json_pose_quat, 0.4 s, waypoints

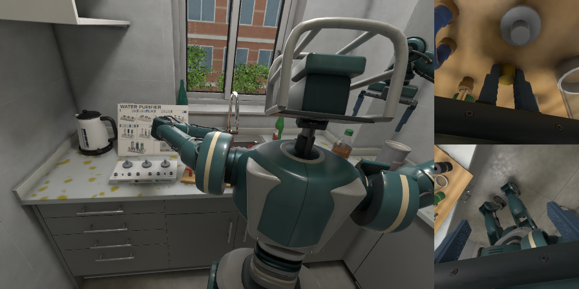R 281 -249 459, 0 0 -100, -47 -88 -1, 110. L 464 210 31, 10 -30 -95, 95 30 1, 20. Base. Camera -428 116 686, 85 17 -50, 24 -97 7
{"right": {"position": [0.281, -0.249, 0.459], "rotation": [0.002, -0.970, 0.243, -0.001], "gripper": 0.110}, "left": {"position": [0.464, 0.210, 0.031], "rotation": [0.131, 0.586, 0.795, -0.091], "gripper": 0.020}, "base": [0.000, 0.000, 0.000]}

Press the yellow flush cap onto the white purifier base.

{"right": {"position": [0.280, -0.248, 0.459]}, "left": {"position": [0.455, 0.219, 0.062], "gripper": 0.000}}
